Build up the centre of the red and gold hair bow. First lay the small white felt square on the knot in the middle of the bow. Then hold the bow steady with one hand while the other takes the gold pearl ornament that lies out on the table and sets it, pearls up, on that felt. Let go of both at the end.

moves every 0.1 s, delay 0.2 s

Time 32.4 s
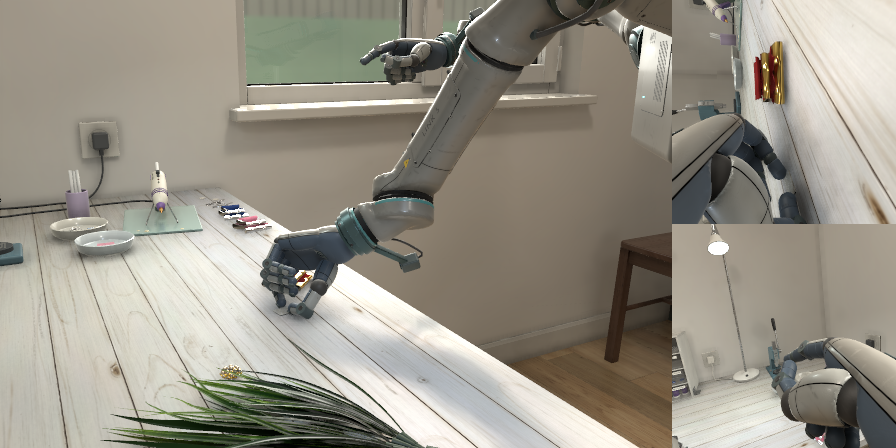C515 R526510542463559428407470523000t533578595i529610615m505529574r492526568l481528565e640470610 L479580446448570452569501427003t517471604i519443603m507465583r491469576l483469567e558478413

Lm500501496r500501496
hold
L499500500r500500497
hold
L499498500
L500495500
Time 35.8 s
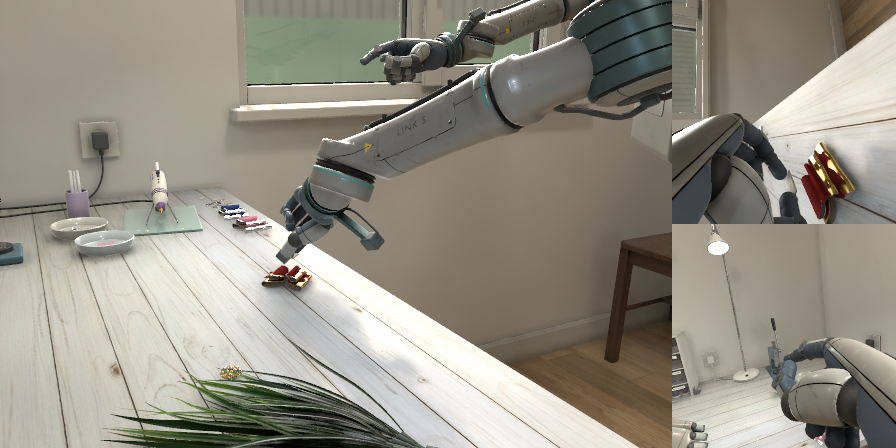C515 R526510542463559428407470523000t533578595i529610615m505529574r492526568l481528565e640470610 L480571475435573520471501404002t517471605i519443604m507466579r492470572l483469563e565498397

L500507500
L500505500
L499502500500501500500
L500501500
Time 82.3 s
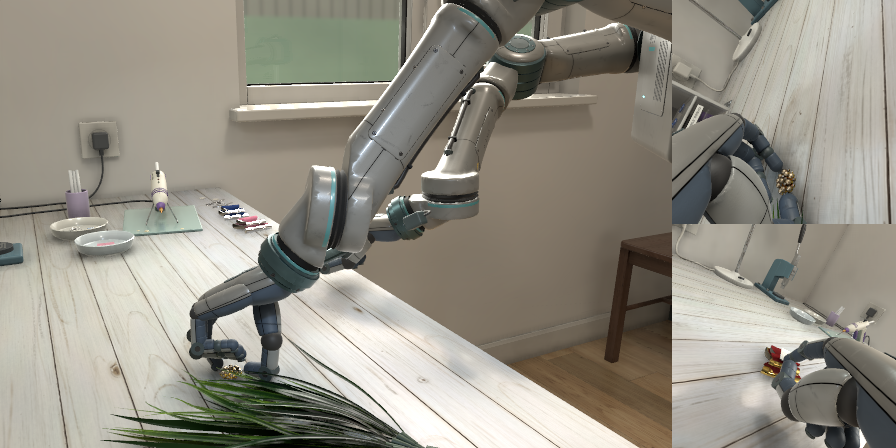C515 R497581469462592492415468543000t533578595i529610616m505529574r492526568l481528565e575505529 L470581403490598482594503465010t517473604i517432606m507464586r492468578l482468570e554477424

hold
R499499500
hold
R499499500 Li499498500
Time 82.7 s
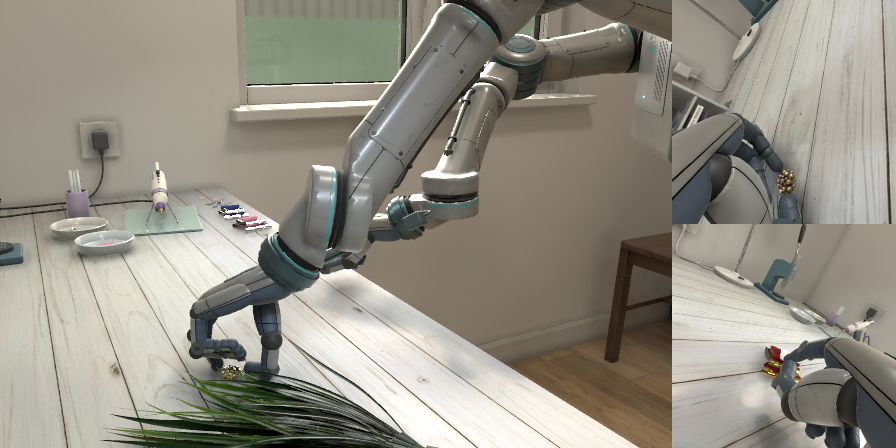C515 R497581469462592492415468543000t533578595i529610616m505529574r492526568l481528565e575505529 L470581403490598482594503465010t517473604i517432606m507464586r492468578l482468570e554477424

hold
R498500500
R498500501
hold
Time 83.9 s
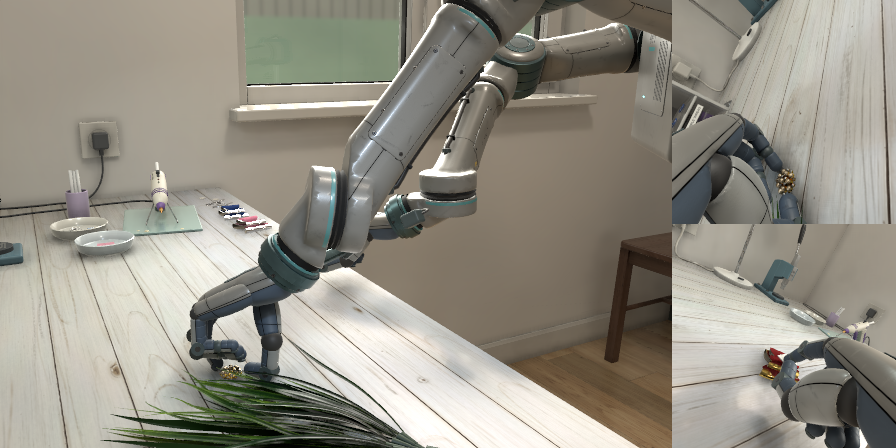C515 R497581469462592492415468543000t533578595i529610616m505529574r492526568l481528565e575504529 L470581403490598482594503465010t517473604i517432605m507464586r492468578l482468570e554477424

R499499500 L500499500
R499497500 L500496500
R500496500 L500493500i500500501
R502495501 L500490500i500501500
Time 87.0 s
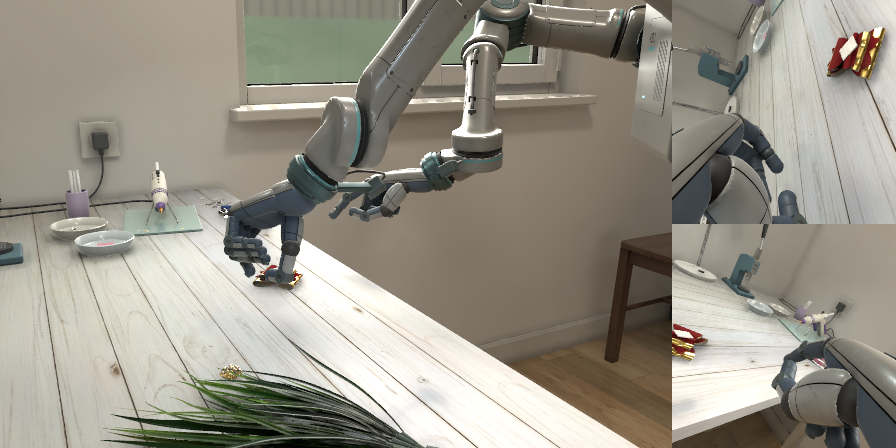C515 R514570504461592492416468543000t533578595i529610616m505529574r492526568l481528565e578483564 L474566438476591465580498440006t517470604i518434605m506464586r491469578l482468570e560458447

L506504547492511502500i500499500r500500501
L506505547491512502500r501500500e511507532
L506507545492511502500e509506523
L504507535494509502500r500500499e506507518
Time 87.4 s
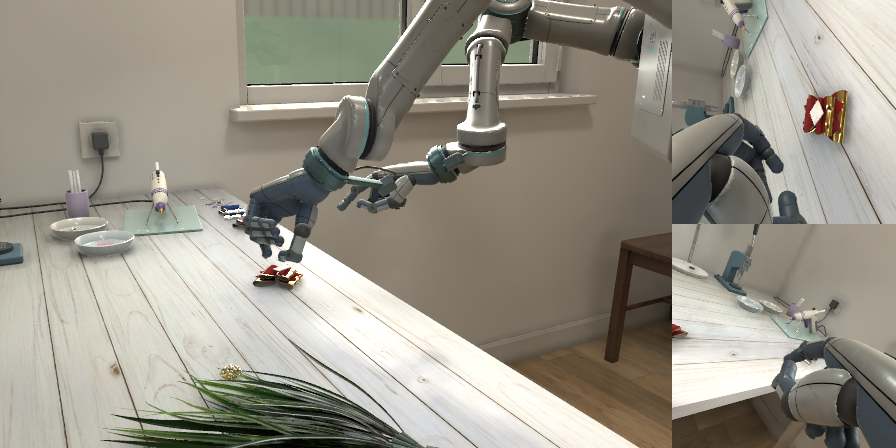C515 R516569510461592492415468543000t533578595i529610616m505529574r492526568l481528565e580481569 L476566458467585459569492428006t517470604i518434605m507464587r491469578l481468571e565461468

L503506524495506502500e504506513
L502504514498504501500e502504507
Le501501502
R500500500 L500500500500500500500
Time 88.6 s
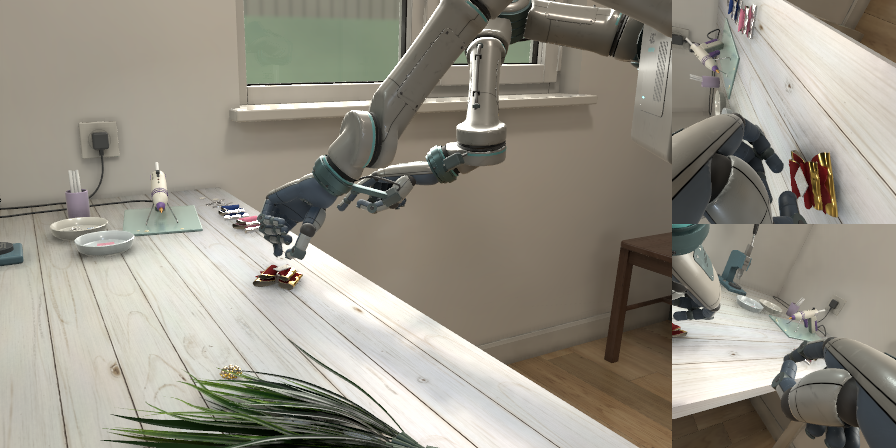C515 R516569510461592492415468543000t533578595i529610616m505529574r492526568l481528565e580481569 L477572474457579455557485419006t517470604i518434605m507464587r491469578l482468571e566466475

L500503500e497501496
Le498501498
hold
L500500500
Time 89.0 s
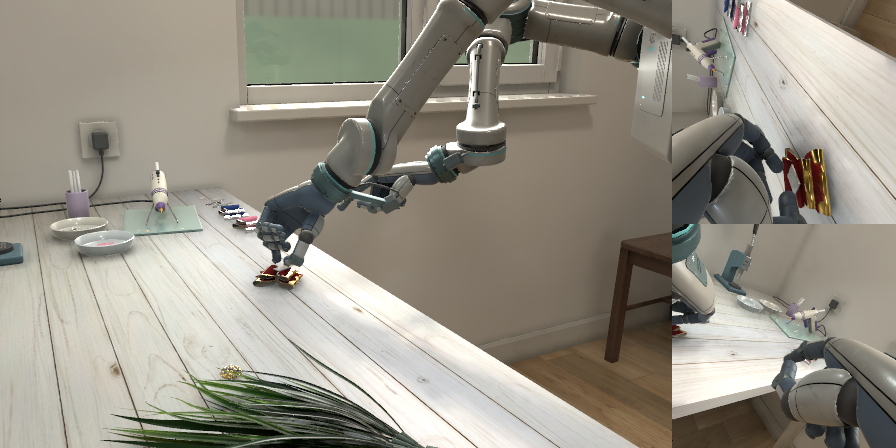C515 R516569510461592492416468543000t533578595i529610616m505529574r492526568l481528565e580481569 L476574474457579455557485419006t517470604i518434605m507464587r491469578l482468571e565467474

hold
hold
L500501499502500501500
L500501499503499502500e499501499
L500502500503499502500
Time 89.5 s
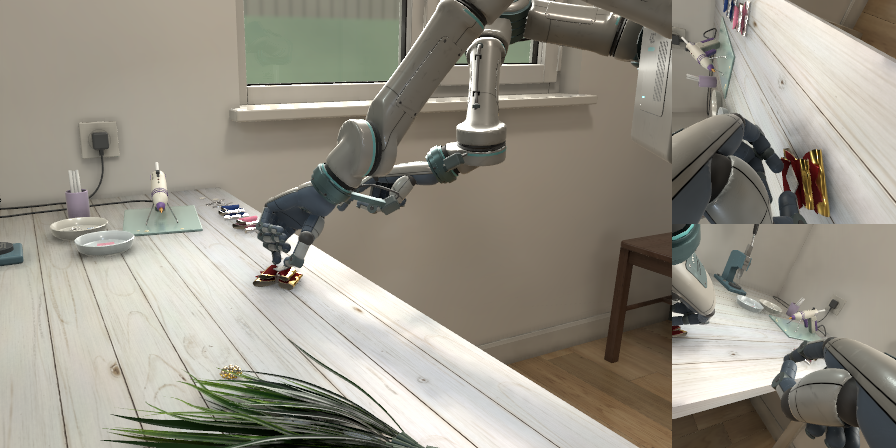C515 R516569510461592492416468543000t533578595i529610616m505529574r492526568l481528565e580481569 L476574474457579455557485419006t517470604i518434605m507464587r491469578l482468571e565467474

hold
L500502500e498500496
Le497499494
hold
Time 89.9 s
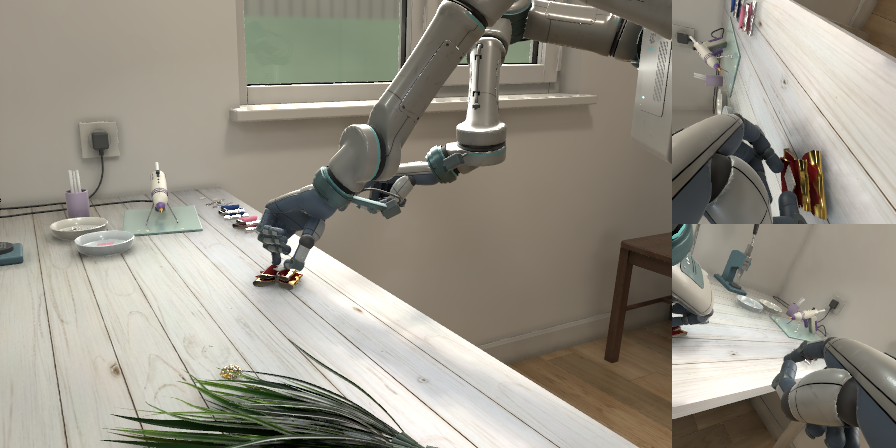C515 R516569510461592492415468543000t533578595i529610616m505529574r492526568l481528565e580481569 L476575474456579458558489419006t517470604i518434605m507464587r491469578l482468571e564467473

hold
hold
hold
L500501500t500495500i500504500
hold
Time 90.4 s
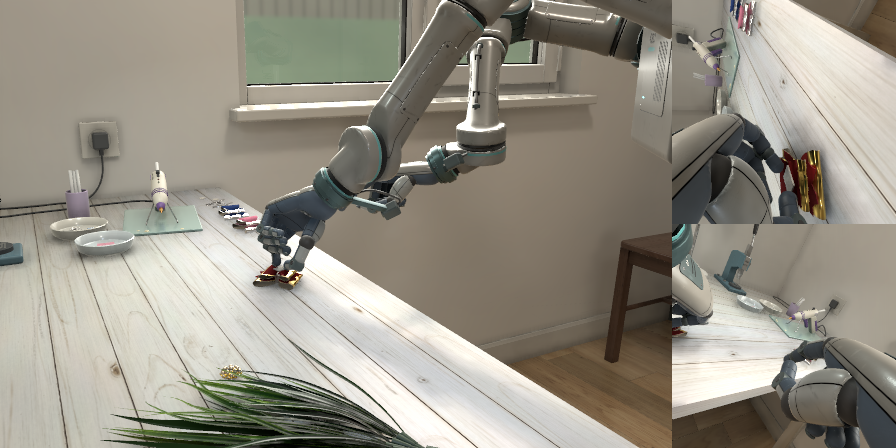C515 R516569510461592492416468543000t533578595i529610616m505529574r492526568l481528565e580481569 L476575474456579458558489419006t517470604i518434605m507464587r491469578l482468571e564467473

Li500505500
Li501505499
Lt500502499i500502499l501500500
Lt501500498m500501497r500501496l501500497
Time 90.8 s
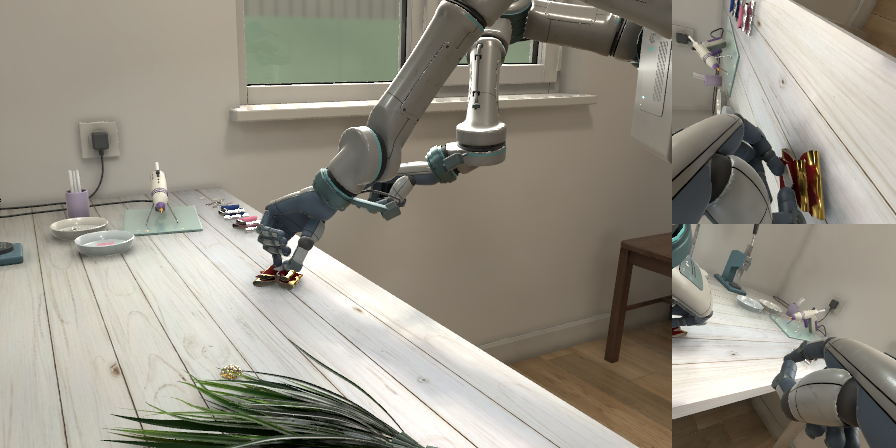C515 R516569510461592492416468543000t533578595i529610616m505529574r492526568l481528565e580481569 L476575474456579458558489419001t517467605i518438605m507464587r491469578l482468571e564467473

Lt501498498i501502498m500502496
Li501503499m500502496r500501496l501501496
Lm500502496r500501496l501501497
Li500503499m500501496r500501496l501500497
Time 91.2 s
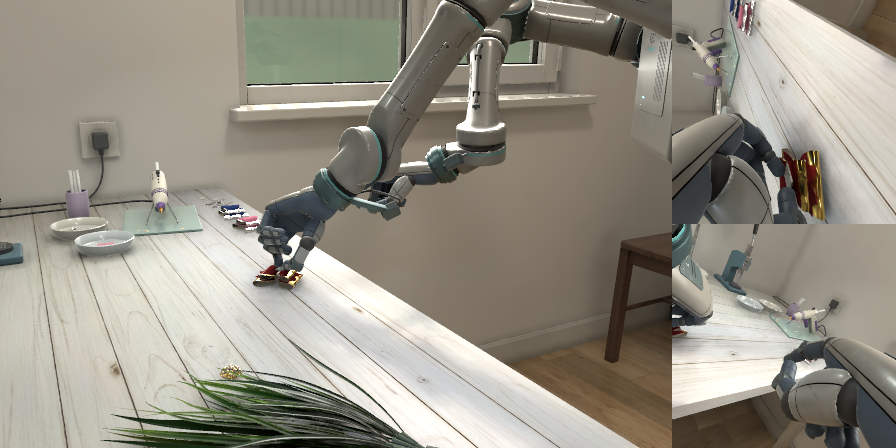C515 R516569510461592492415468543000t533578595i529610616m505529574r492526568l481528565e580481569 L476575474456579458558489419000t518467604i519439604m507465584r491469575l482468568e564467473

Lr500501496
Lm500500498r500500497
L499499500
L499498500
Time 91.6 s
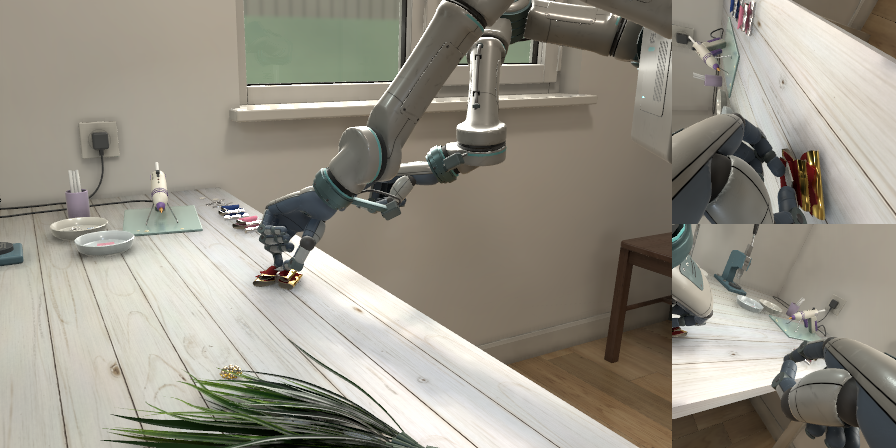C515 R516569510461592492416468543000t533578595i529610616m505529574r492526568l481528565e580481569 L476575474456579458558489419000t518467604i518439605m507466580r492470572l482469564e564467473

L499497500
L499497500
L498498500
L498498500
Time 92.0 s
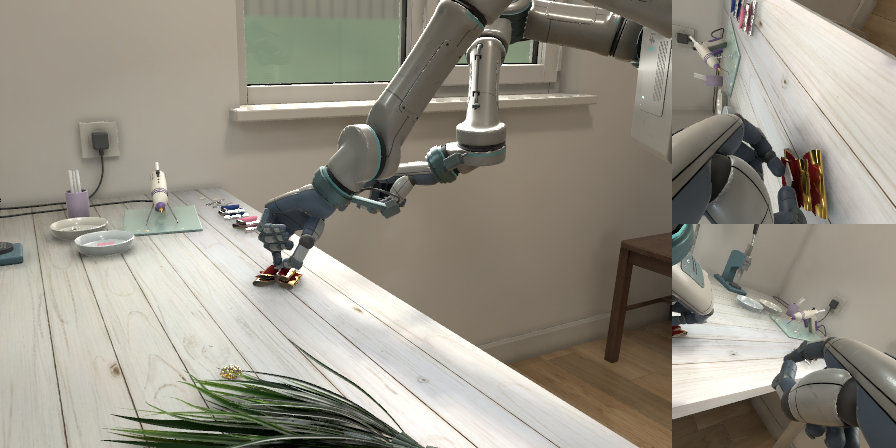C515 R516569510461592492415468543000t533578595i529610616m505529574r492526568l481528565e580481569 L476574474456579458558489419000t518466604i518439605m507466579r492470571l482469564e564467472

L499499500
hold
hold
L499500500501503504500e500502502
L498501501501506508500e500504503
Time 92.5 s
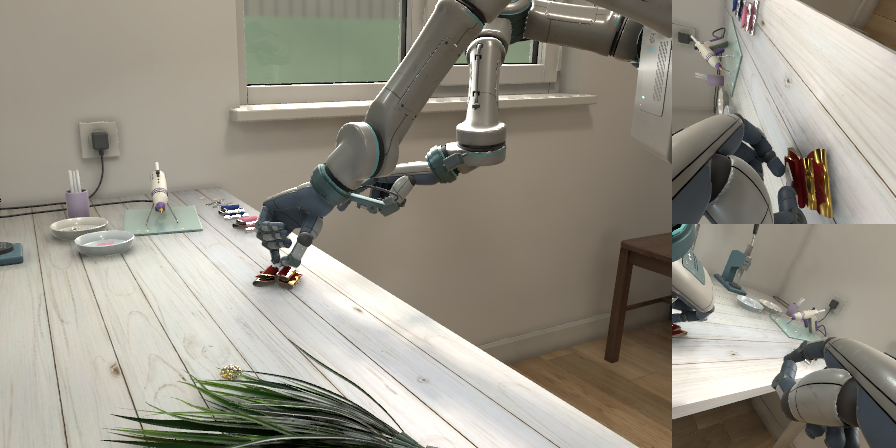C515 R516569510461592492416468543000t533578595i529610616m505529574r492526568l481528565e580481569 L476573474456579458558489419000t518466604i518439605m507466579r492470571l482469564e564466472

L499502501501507509500e498505501
L499502501501506508500e497504498
L499502500501504506500e496503496
L500503500500502504500e497502495
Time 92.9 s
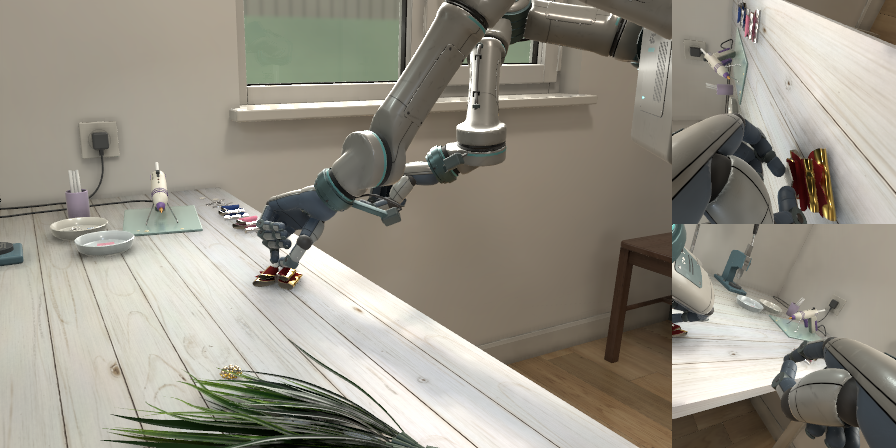C515 R516569510461592492415468543000t533578595i529610616m505529574r492526568l481528565e580481569 L475574474446575462553495415000t518466604i518439605m507466579r492470571l482469564e563468472

hold
L500501500
hold
hold
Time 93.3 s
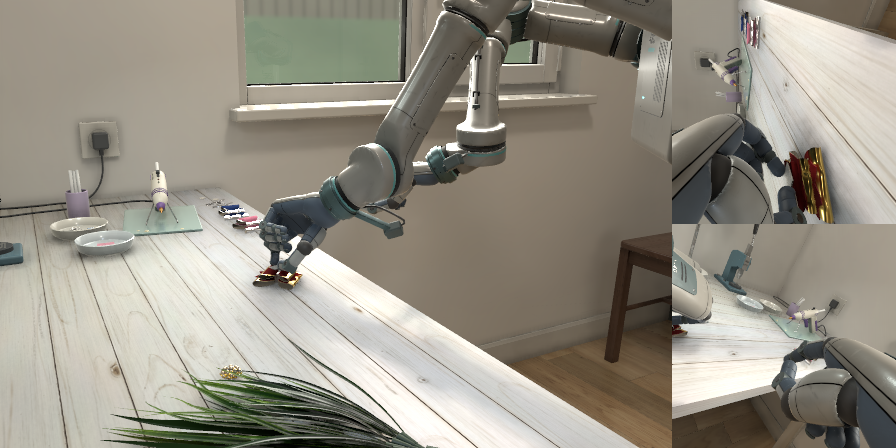C515 R516569510462592492415468543000t533578595i529610616m505529574r492526568l481528565e580481569 L474574474440572465549499413000t518466604i518439605m507466579r492470571l482469564e562469471

L499501500t499499499i501504498m500500499l501500500e497498492
Li501503498
Lt499500500i500501500m500500499
Lt501501500i500499500m500500501r500500501l500500501
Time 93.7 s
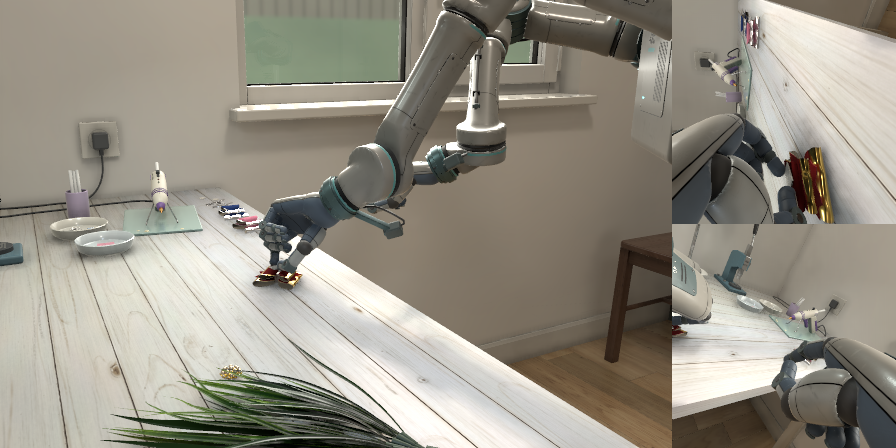C515 R516569510461592492416468543000t533578595i529610616m505529574r492526568l481528565e580481569 L474575474440572465550499413000t518466604i518439605m507466579r492470571l482469564e561468469

Lt501504502i499497501m500500501r500500501
Lt501506501i499495500r499500500
L499500499r500500499
Li500497500
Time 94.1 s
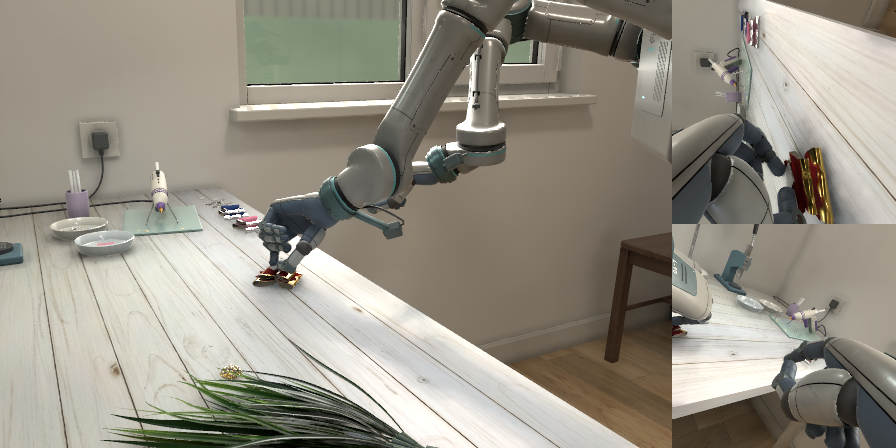C515 R516569510461592492416468543000t533578595i529610616m505529574r492526568l481528565e580481569 L474575474440572465550499413000t518467604i518438605m507466579r492470572l482469564e561468469

Lt500501499
hold
Lt500500499
hold
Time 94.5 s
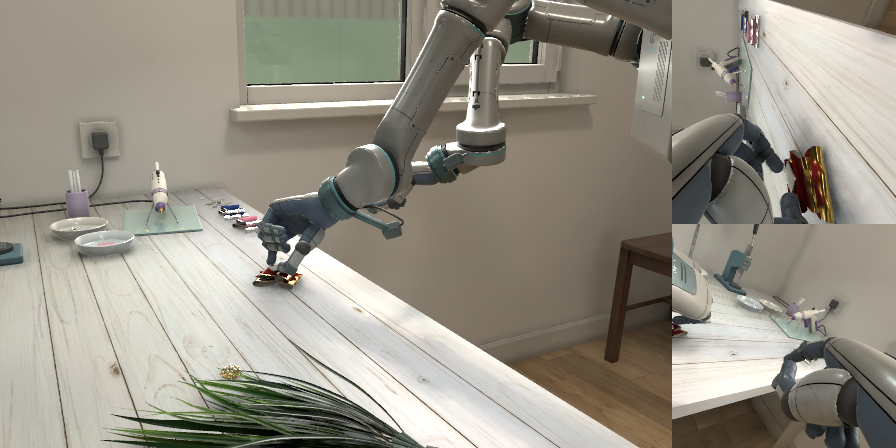C515 R516569510461592492416468543000t533578595i529610616m505529574r492526568l481528565e580481569 L474575474440572465550499413008t518472604i518433605m507466579r492470572l482469564e561468469

hold
L500499500
L500498500
L500496500t500499500
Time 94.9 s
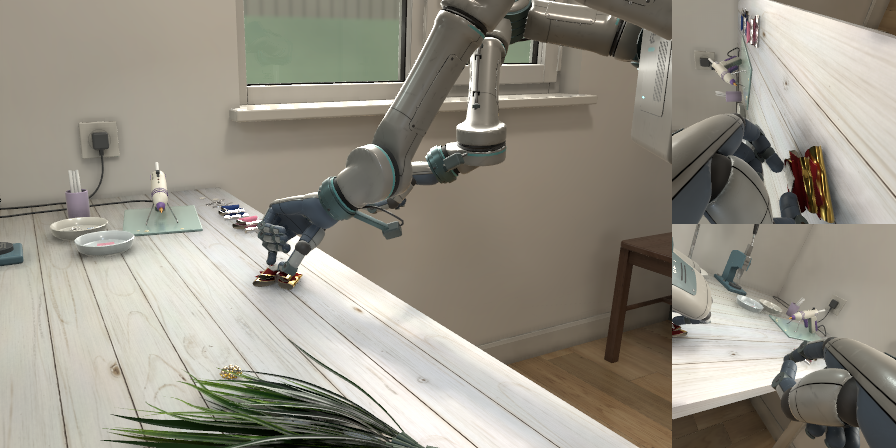C515 R516569510461592492416468543000t533578595i529610616m505529574r492526568l481528565e580481569 L474575474440572465550499413008t518472604i518433605m507466579r492470572l482469564e561468469

L500494500m500499503r500499503l500499502
L500491499m500499505l500500504
L500490498l500500504
L499490498m500499503r499499503l500499504
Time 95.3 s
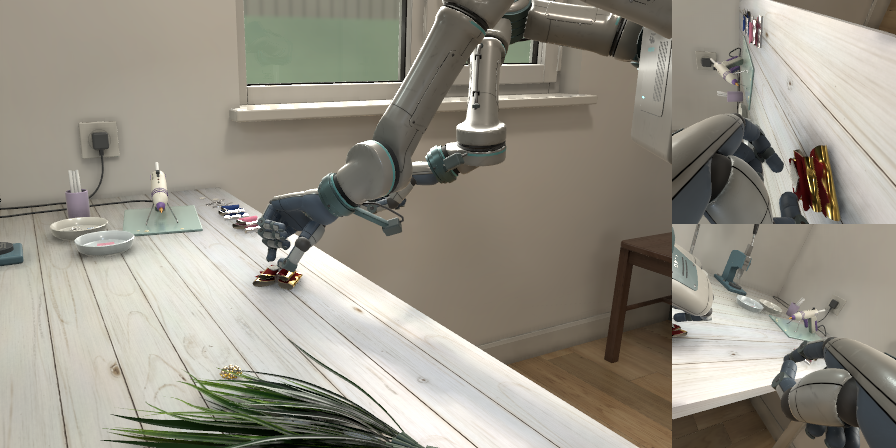C515 R516569510461592492415468543000t533578595i529610616m505529574r492526568l481528565e580481569 L474573474440572465549499413007t518472604i518433605m507466580r492470572l482469564e562467468

L499492498m500499503
Lr500500502l500499502
Lm499499502r500500501
L500500500l501500501
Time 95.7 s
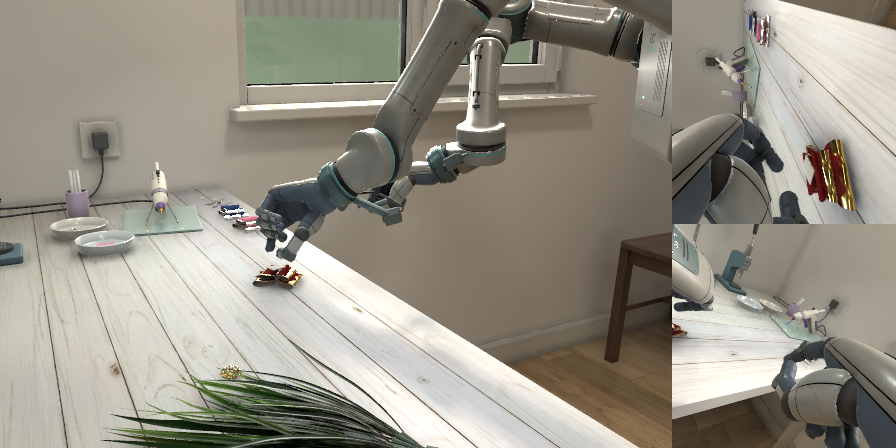C515 R516569510461592492416468543000t533578595i529610616m505529574r492526568l481528565e580481569 L474569473440572465550499413007t518471604i518433605m507465585r491469576l481468569e563464467

hold
L500499497
L499498486503497498500
L498495473505493496500t499501501i499499500
L496494460507489494500
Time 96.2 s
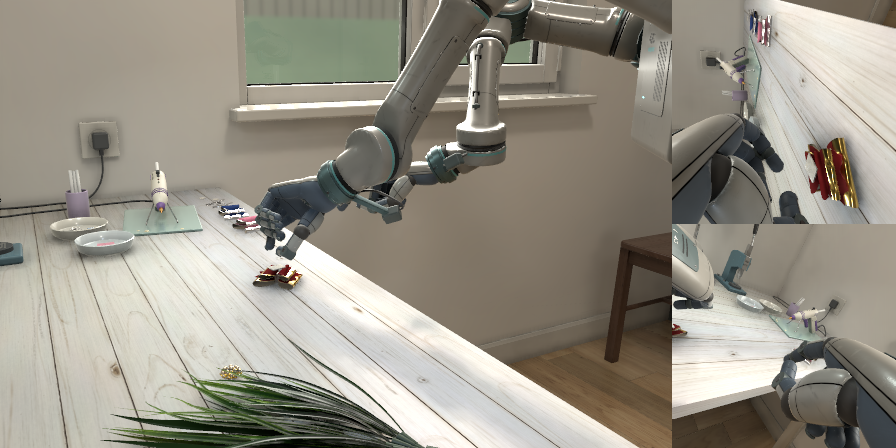C515 R516569511461592492416468543000t533578595i529610616m505529574r492526568l481528565e580481569 L474568472440572465550499413008t518471604i518433605m506464586r491468578l482468570e562463464

R499500498 L495494450509486493500t500501500
R496502491 L495495447510486493500t500501500
R492504482 L495496446510486493500
R487506471 L496498445510486493500
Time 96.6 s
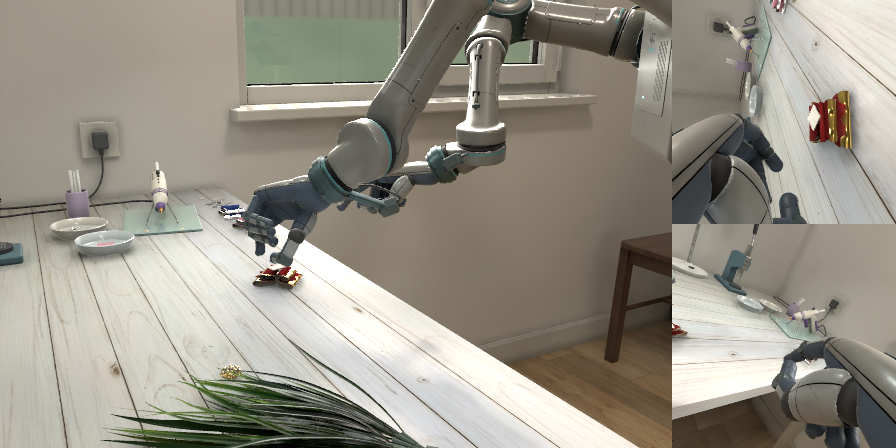C515 R516569510461592492416468543000t533578595i529610616m505529574r492526568l481528565e579482567 L472566453454581465565504424009t517472604i517432605m506464587r491468578l482468570e560459444

R484506462e489517469 L496500446510486493500
R483506459 L495502446510485493500
R482507459 L495504447509486493500
R482508459499500501500 L495508447509486493500
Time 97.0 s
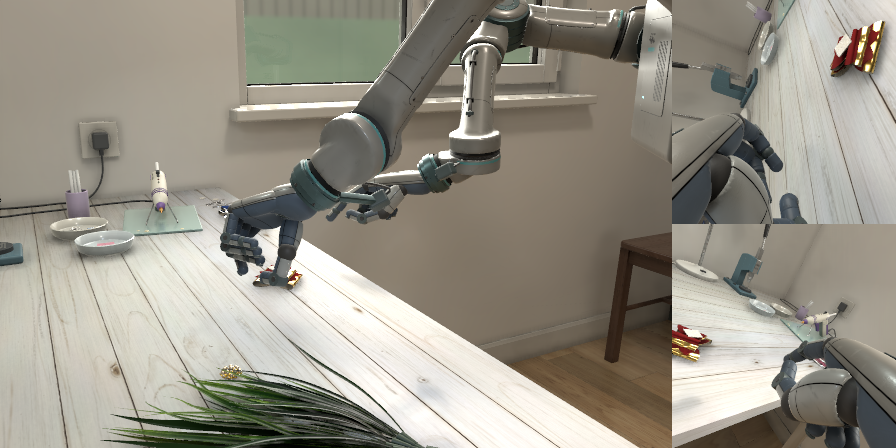C515 R511571498462592492415468543000t533578595i529610616m505529574r492526568l481528565e576486558 L471566432468590469578506438010t517473604i517432605m506464587r491468578l482468570e561460424

R483510460 L495511447510486493500
R486510469 L497513458508488494500
R491508479 L499513473505492496500
R495505490 L499507488502496499500
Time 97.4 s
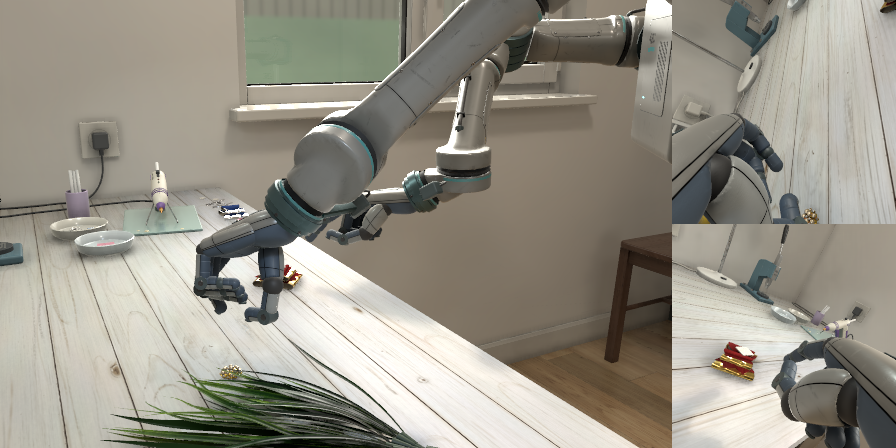C515 R503575480461592492416468543000t533578595i529610616m505529574r492526568l481528565e573495542 L470569409485596478590505458010t517473604i517432605m506464587r491468578l482468570e566472402

hold
L500499501500500500500
hold
L499500500
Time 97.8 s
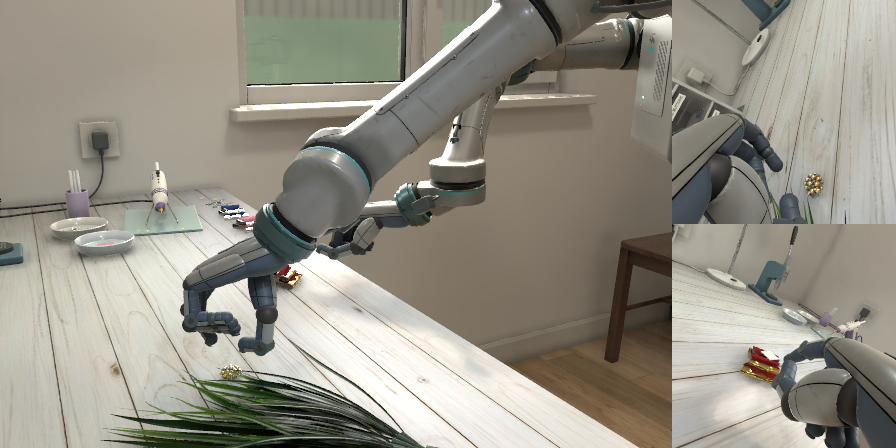C515 R500578474461592492416468543000t533578595i529610616m505529574r492526568l481528565e574499536 L470573402490598482594503465010t517473604i517432605m506464587r491468578l482468570e567478398

hold
L500500500
hold
hold
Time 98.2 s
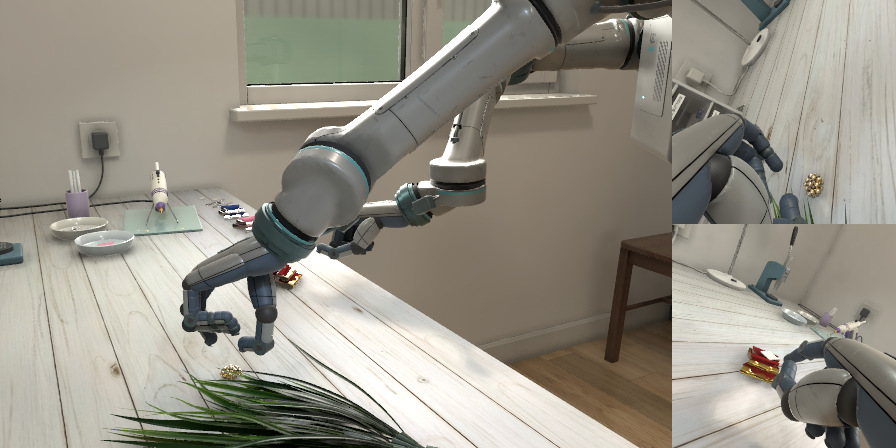C515 R500578474461592492416468543000t533578595i529610616m505529574r492526568l481528565e574499536 L470573402490598482594503465010t517473604i517432605m506464587r491468578l482468570e567478398

R496503499
R492507498501501500500
R492508498
R493507499
R495505500
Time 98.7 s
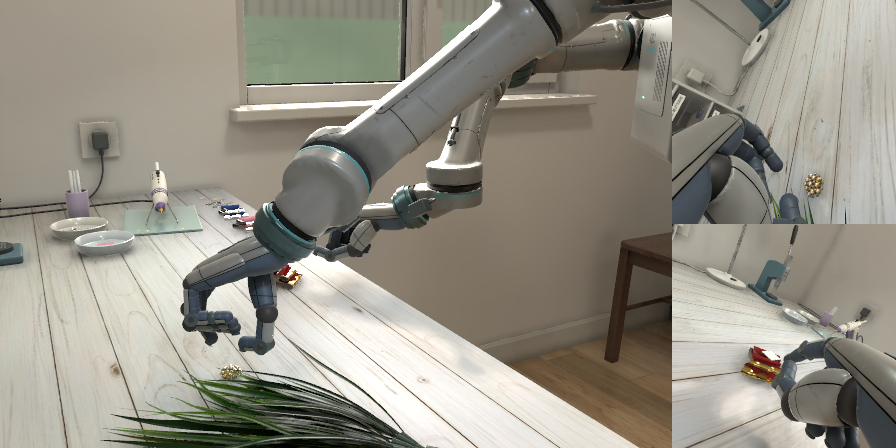C515 R498579474461592493416468544000t533578595i529610616m505529574r492526568l481528565e574501533 L470573402490598482594503465010t517473604i517432605m506464587r491468578l482468570e567478398

R498503500
hold
R500501499
hold
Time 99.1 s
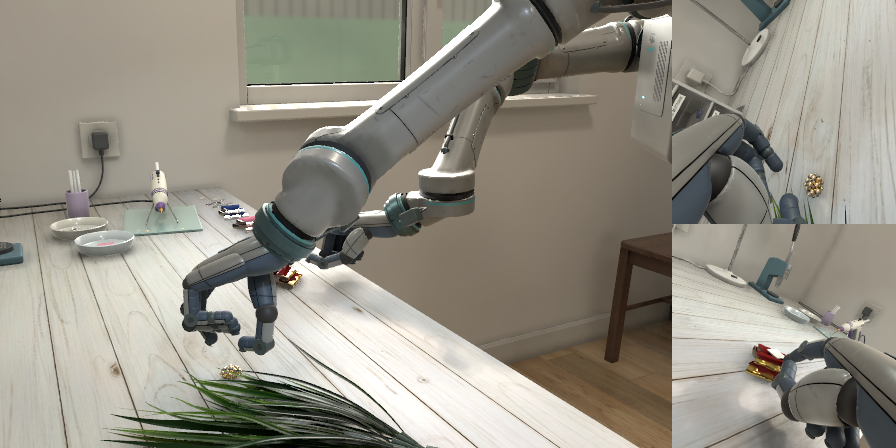C515 R496581474461592493416468544000t533578595i529610616m505529574r492526568l481528565e575503533 L470573402490598482594503465010t517473604i517432605m506464587r491468578l482468570e567478398

hold
hold
R500501500
hold
R500502500
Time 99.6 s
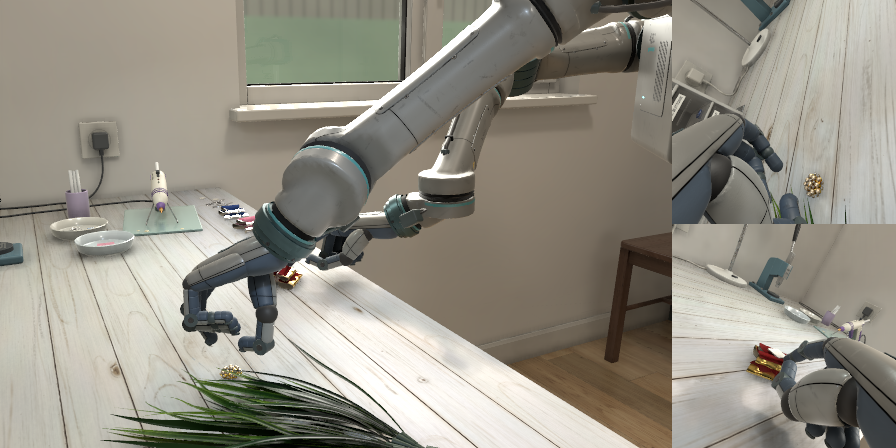C515 R496582474461592493416468544000t533578595i529610616m505529574r492526568l481528565e575503532 L470573402490598482594503465010t517473604i517432605m506464587r491468578l482468570e567478398

hold
hold
hold
hold
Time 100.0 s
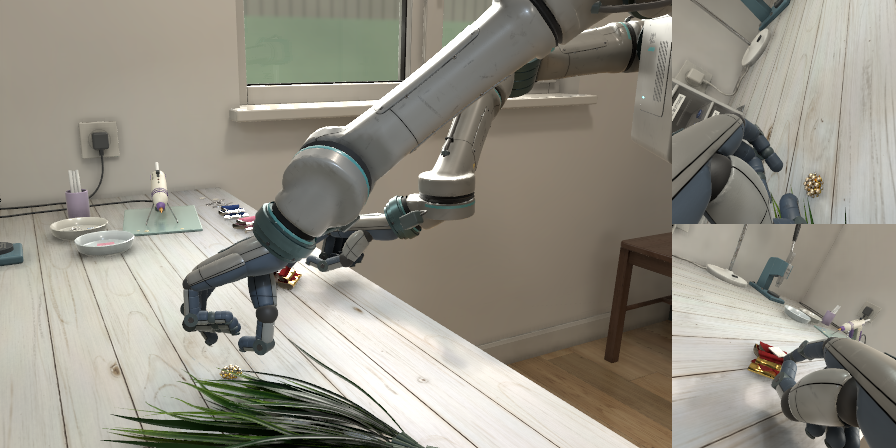C515 R496582474461592493416467544000t533578595i529610615m505529574r492526568l481528565e575504532 L470573402490598482594503465010t517473604i517432605m506464587r491468578l482468570e567478398

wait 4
R501501500i500500501
hold
R500501500
Ri499496502
Ri499495502
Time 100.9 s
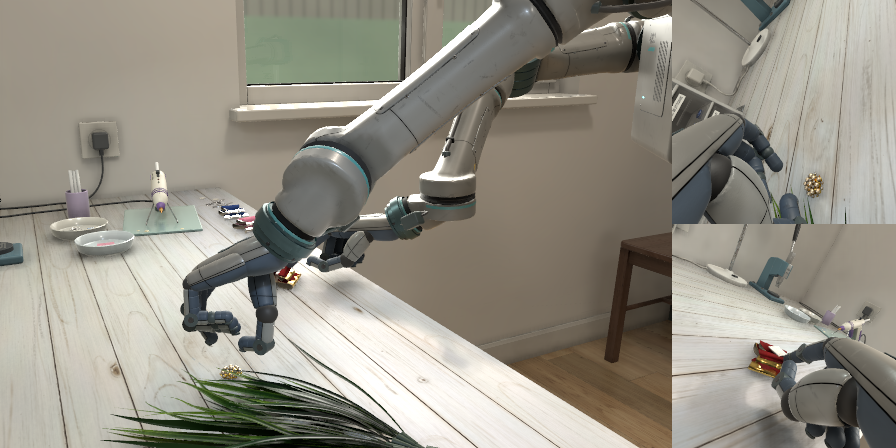C515 R497582474461592493416467544000t533578595i529611616m505529574r492526568l481528565e575504532 L470573402490598482594503465010t517473604i517432605m506464587r491468578l482468570e567478398

Ri499500500
Ri500502499
Ri500502498
hold
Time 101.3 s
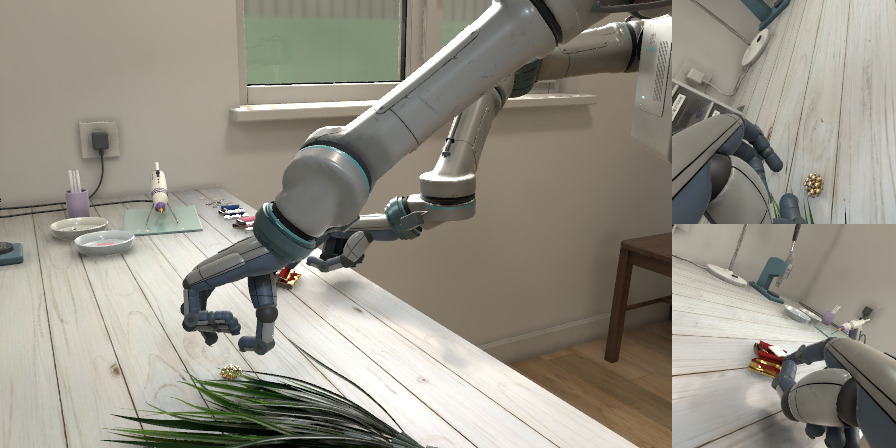C515 R497582474460592493416467544000t533578595i529609617m505529574r492526568l481528565e575504532 L470573402490598482594503465010t517473604i517432605m506464587r491468578l482468570e567478398

hold
hold
hold
hold
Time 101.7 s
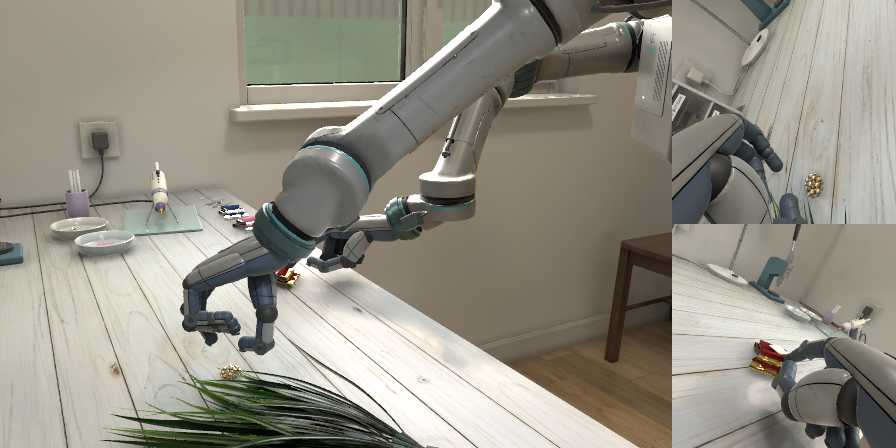C515 R497582474461592493416468544000t533578595i529611615m505529574r492526568l481528565e575504532 L470573402490598482594503465010t517473604i517432605m506464587r491468578l482468570e567478398

hold
Ri500500501
R500498500500499499500
R501494500500499498500
R499491500499500497500
R494491500499500496500i500500499
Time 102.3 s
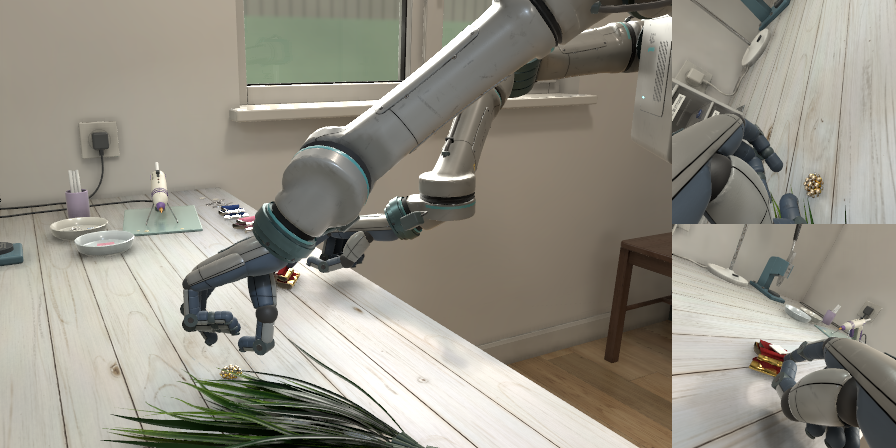C515 R497582474462592492415468543000t533578595i529611616m505529574r492526568l481528565e575503533 L470573402490598482594503465010t517473604i517432605m506464587r491468578l482468570e567478398

R487492500500500496500i500501499
R481495499500500496500i500500499
R479498499500500496500
R481501500500500497500i500499501
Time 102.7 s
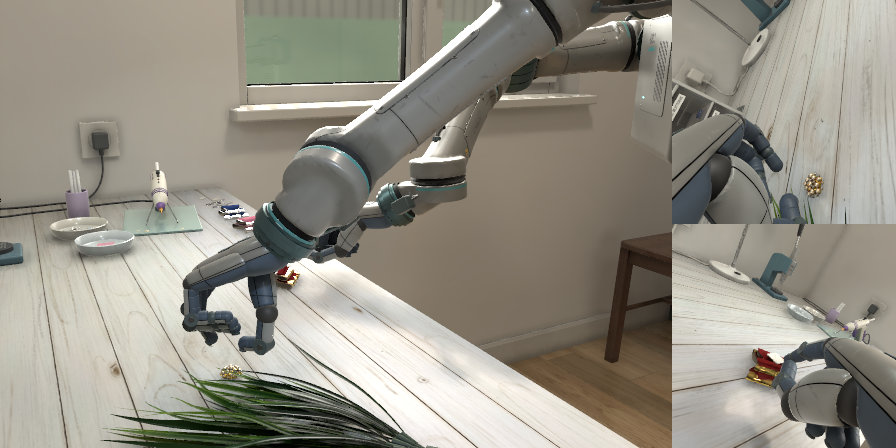C515 R494578473466594492414473543000t533578595i529611615m505529574r492526568l481528565e574502533 L470573402490598482594503465010t517473604i517432605m506464587r491468578l482468570e567478398

R487504501500500498500
R492506500
R496506500
R499505500
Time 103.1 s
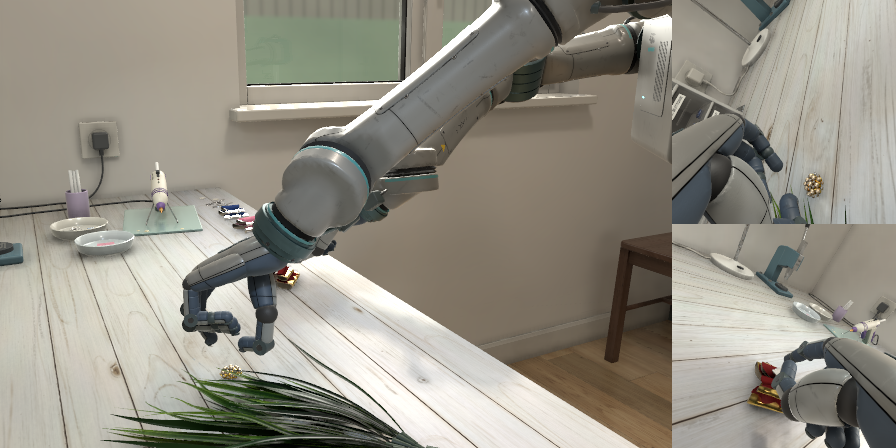C515 R486579473471595492413478543000t533578595i529610616m505529574r492526568l481528565e576507527 L470573402490598482594503465010t517473604i517432605m506464587r491468578l482468570e567478398

hold
R500501500
hold
R500500500
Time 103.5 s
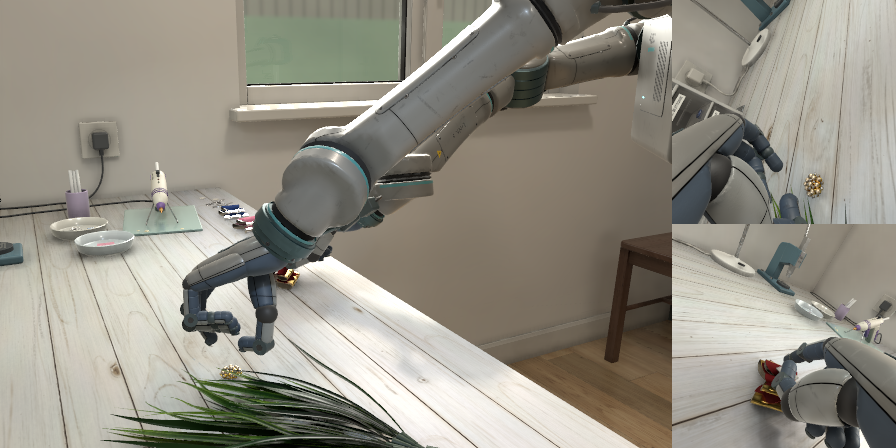C515 R485581473471595492413477543000t533578595i529610616m505529574r492526568l481528565e577508526 L470573402490598482594503465010t517473604i517432605m506464587r491468578l482468570e567478398

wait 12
R501500500
R502499500
R503498500
R504499499
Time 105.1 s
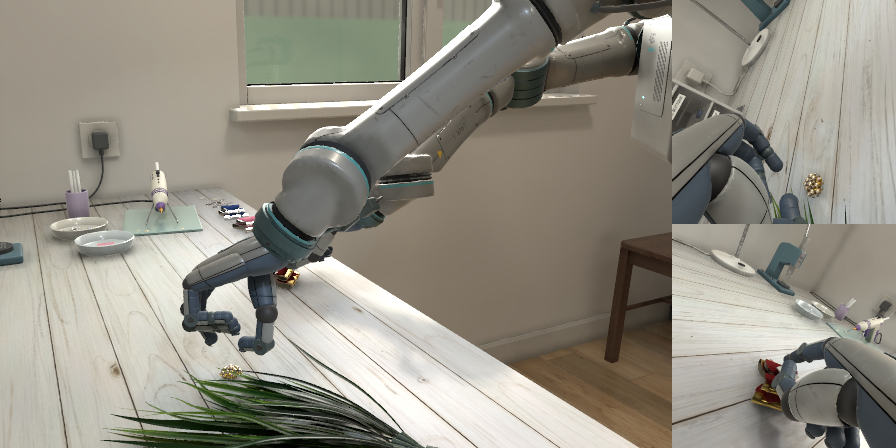C515 R486581473471595492413477543000t533578595i529610616m505529574r492526568l481528565e576508527 L470573402490598482594503465010t517473604i517432605m506464587r491468578l482468570e567478398

R503499499
R502499499
hold
hold
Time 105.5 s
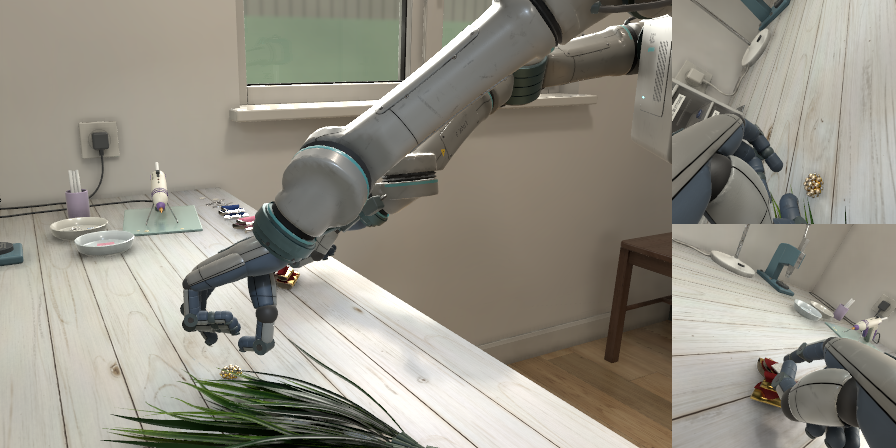C515 R487580473471595492413477543000t533578595i529610616m505529574r492526568l481528565e576507528 L470573402490598482594503465010t517473604i517432605m506464587r491468578l482468570e567478398

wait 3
R499498500
R498495499
R499495494
R500496489
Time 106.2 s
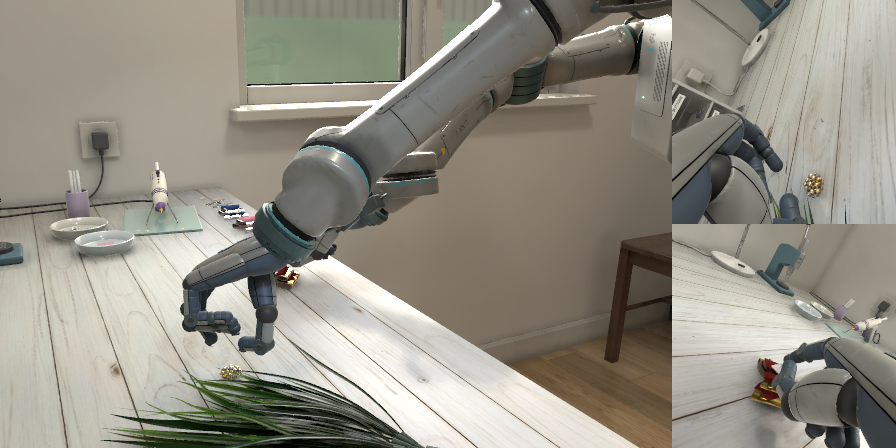C515 R487580473471595492413477543000t533578595i529610616m505529574r492526568l481528565e576507528 L470573402490598482594503465010t517473604i517432605m506464587r491468578l482468570e567478398

R501499488e504508491
R502502489e505509493
R502504494e503508495
R501504499e502506501
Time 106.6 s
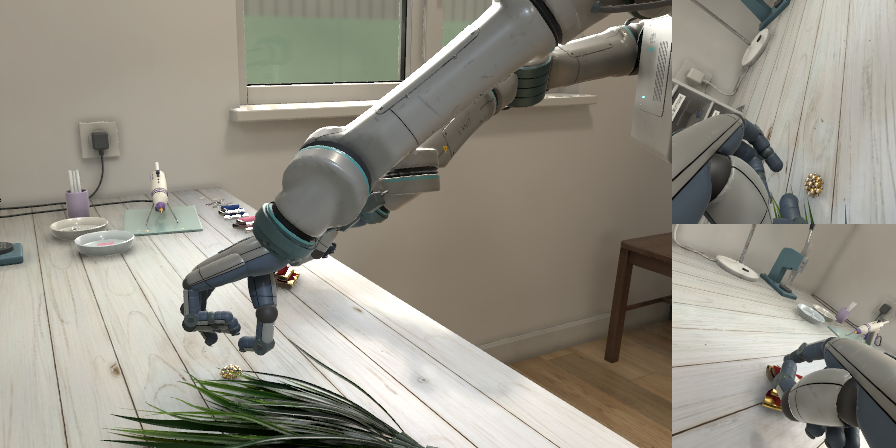C515 R487578469471595492413478543000t533578595i529610616m505529574r492526568l481528565e577508525 L470573402490598482594503465010t517473604i517432605m506464587r491468578l482468570e567478398

R501503501
R501502501
R502501502
R503500502
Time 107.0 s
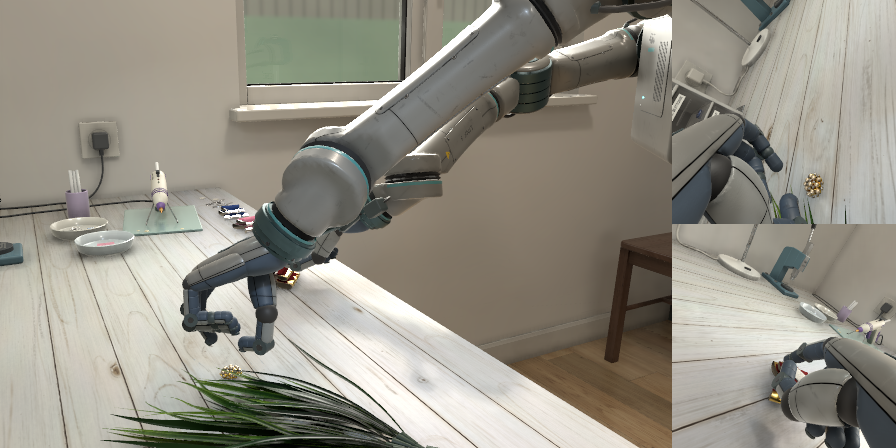C515 R488580468471595492413477543000t533578595i529610616m505529574r492526568l481528565e578510524 L470573402490598482594503465010t517473604i517432605m506464587r491468578l482468570e567478398

R502500502
R502500502
hold
hold
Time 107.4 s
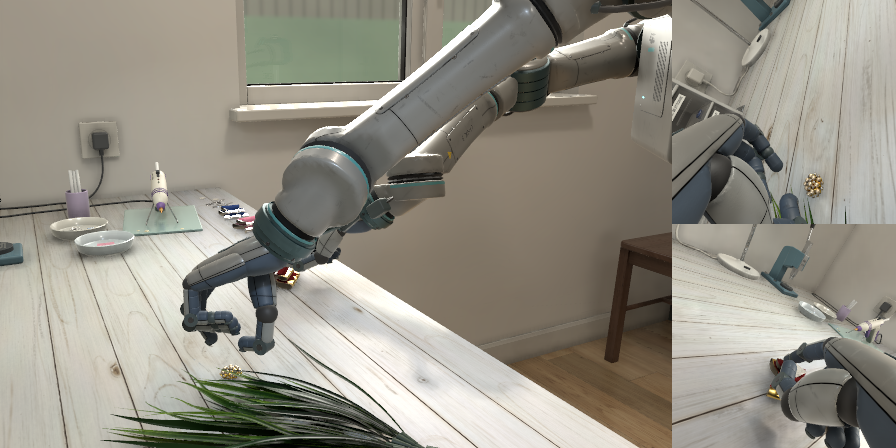C515 R489580469471595492413477543000t533578595i529610616m505529574r492526568l481528565e577510525 L470573402490598482594503465010t517473604i517432605m506464587r491468578l482468570e567478398

R500498499
R500495499
R505494503500500502500
R510496509500500504500
